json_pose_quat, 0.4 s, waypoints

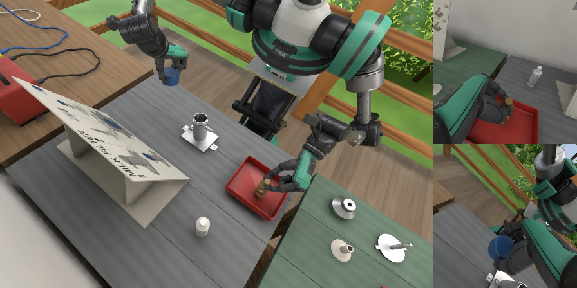R 445 -231 1037, 0 1 -100, -99 -14 0, 47, tips 15 15 124, 24 77 125, 6 76 125, -10 43 56, -22 42 51. L 528 203 953, 40 -56 -72, -81 -59 0, 4, tips 15 -33 124, 16 -60 126, 7 -45 63, -10 -43 56, -22 -42 51. Base. Camera 825 174 1480, -49 -26 -83, -58 81 9
{"right": {"position": [0.445, -0.231, 1.037], "rotation": [0.001, -0.754, 0.657, 0.004], "gripper": 0.047, "thumb": [0.015, 0.015, 0.124], "index": [0.024, 0.077, 0.125], "middle": [0.006, 0.076, 0.125], "ring": [-0.010, 0.043, 0.056], "little": [-0.022, 0.042, 0.051]}, "left": {"position": [0.528, 0.203, 0.953], "rotation": [0.170, 0.827, -0.421, 0.331], "gripper": 0.004, "thumb": [0.015, -0.033, 0.124], "index": [0.016, -0.060, 0.126], "middle": [0.007, -0.045, 0.063], "ring": [-0.010, -0.043, 0.056], "little": [-0.022, -0.042, 0.051]}, "base": [0.000, 0.000, 0.000]}

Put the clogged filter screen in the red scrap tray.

{"right": {"gripper": 0.032, "thumb": [0.017, 0.043, 0.118], "index": [0.022, 0.063, 0.122], "middle": [0.006, 0.063, 0.121], "ring": [-0.010, 0.042, 0.056], "little": [-0.021, 0.041, 0.051]}, "left": {"position": [0.527, 0.203, 0.954], "gripper": 0.014, "thumb": [0.015, -0.024, 0.124], "index": [0.016, -0.069, 0.126], "middle": [0.007, -0.045, 0.065], "ring": [-0.010, -0.041, 0.058], "little": [-0.021, -0.041, 0.052]}}
